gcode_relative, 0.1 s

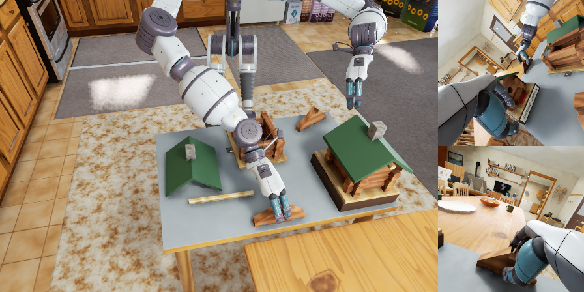R 952 137 56, 21 31 -93, 95 14 27, 37, tips 21 30 153, 30 86 154, 6 87 154. L 555 442 173, 31 14 -94, -89 38 -24, 36, tips 22 -30 153, 30 -86 154, 5 -86 154. Base. Camera 1473 -38 823, -72 -2 -69, -2 100 0

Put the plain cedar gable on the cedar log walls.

T1 G91 G1 X-0.1 Y0.0 Z-0.6 A0.0 B0.0 C0.0 S31.8
T1 M100 (thumb) -0.1 2.5 0.0
T1 M100 (index) 0.0 -3.0 0.0
T1 M100 (middle) 0.0 -2.9 0.0
T2 G91 G1 X0.0 Y0.0 Z0.0 A0.0 B0.0 C0.0 S35.9
